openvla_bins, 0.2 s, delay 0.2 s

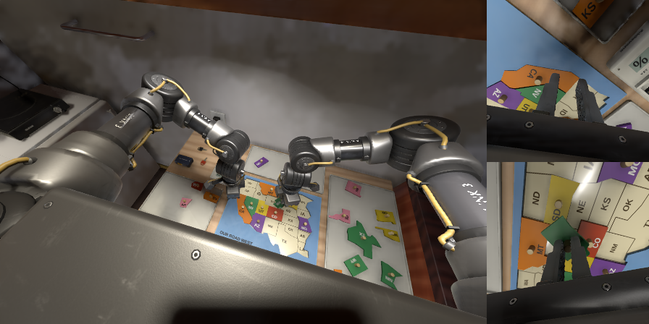R 164 155 671, 1 56 83, 16 82 -55, 10. L -40 131 686, 0 55 83, -9 -83 55, 24. Base. Camera 727, 0 -55 -83

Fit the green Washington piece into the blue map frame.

100 110 143 128 156 171 0 104 128 131 128 128 128 56 128 128 128
